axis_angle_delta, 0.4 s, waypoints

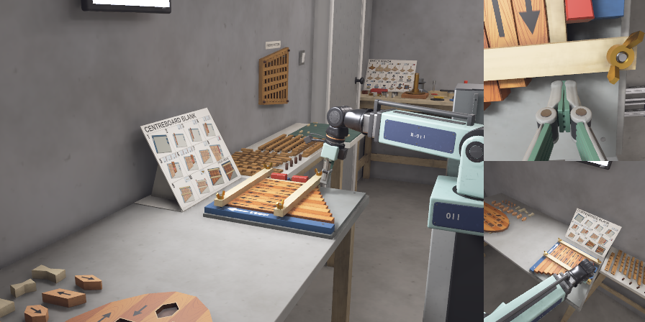R -118 -492 921, -1 -20 -98, -100 5 0, 0. Base. Camera 1554 -31 1440, -88 -41 -26, -42 91 0

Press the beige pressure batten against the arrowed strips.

position: 0.1 0.3 -2.5; rotation: -0.17 -0.01 0.98 2.0
base: 0.0 0.0 0.0
